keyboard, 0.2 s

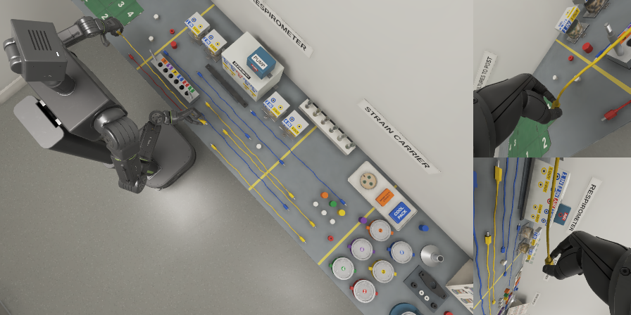R -163 1229 342, 80 38 -46, 53 -9 84, 3, tips 13 29 105, 13 52 105, 6 37 56, -8 35 50, -18 34 45. L -591 1263 810, -15 98 15, -71 0 -70, 4, tips 13 -27 104, 13 -50 105, 5 -37 55, -8 -35 49, -18 -35 45. Base. Camera 1428, 0 99 14, 100 0 0

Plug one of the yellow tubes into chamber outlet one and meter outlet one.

R> d2 r7 w4 k2 q3 l1 x3 L> d15 r33 w12 k5 l6 x4 thumb 0 -2 0 index 0 2 0 middle 0 0 1
